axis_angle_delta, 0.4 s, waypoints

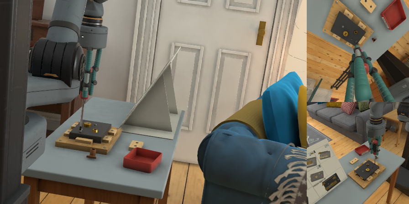R 566 -66 170, -1 0 -100, -20 -98 0, 28. Camera -883 -416 529, 97 9 -24, 13 -98 12

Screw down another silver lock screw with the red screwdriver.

position: -0.1 0.0 -0.4; rotation: -0.01 0.01 -1.00 54.7; gripper: 0.0
